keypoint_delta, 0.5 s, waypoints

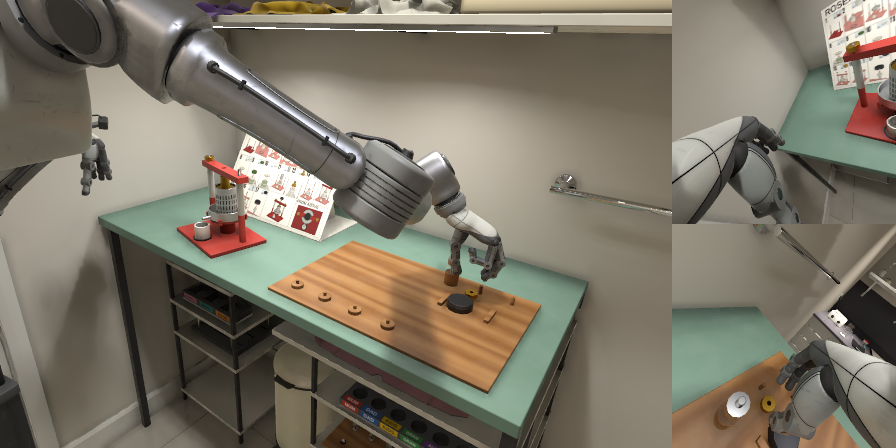R 306 445 835, -1 100 0, 96 1 -27, 39, tips 14 23 134, 26 78 135, 7 79 136, -11 43 71. L -568 338 1029, 0 100 0, 17 0 -99, 104, tips 9 10 133, 25 -112 135, 6 -113 135, -11 -113 131. Base. Camera 1370, 1 38 92, 100 -3 0

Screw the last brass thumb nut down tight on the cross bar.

R504521498498501502507500499t500499500i500499500m500499500r500500500 L500500500 B500501500
